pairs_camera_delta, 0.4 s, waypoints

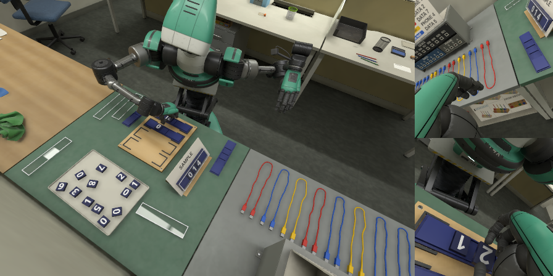R -187 -96 1009, 2 54 84, 61 -67 42, 18, tips 17 24 107, 17 68 108, 6 45 63, -10 42 56, -22 41 51. L 322 -170 911, -9 59 80, 25 -77 59, 96, tips 15 12 123, 21 -106 124, 4 -106 125, -13 -107 122, -28 -104 102. Base. Camera 821, 9 -59 -81

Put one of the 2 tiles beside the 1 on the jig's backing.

R: position x=+9 y=-1 z=+22 rotation rx=+0.4 ry=-4.0 rz=-6.6 grip=-15 thumb thumb_x=+0 thumb_y=+7 thumb_z=-3 index index_x=+1 index_y=-7 index_z=-3 middle middle_x=+0 middle_y=+0 middle_z=+0 ring ring_x=+0 ring_y=+0 ring_z=+1 little little_x=+1 little_y=-1 little_z=+1 | L: position x=-1 y=-1 z=+1 rotation rx=+0.2 ry=+0.1 rz=-0.2 | base forward=+0 left=+0 turn_left=+0.0
